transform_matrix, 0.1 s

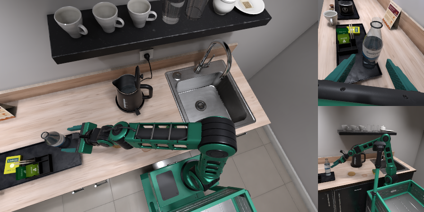R 621 540 145, 29 74 -60, 93 -37 -1, 88. Camera 376 246 970, 32 -20 -92, -31 -95 10
matrix: 0.227 0.929 0.291 0.621 0.557 -0.369 0.744 0.540 0.799 -0.006 -0.601 0.145; gripper: 0.088

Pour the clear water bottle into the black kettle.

matrix: 0.221 0.929 0.296 0.633 0.560 -0.370 0.741 0.568 0.798 0.002 -0.602 0.123; gripper: 0.082
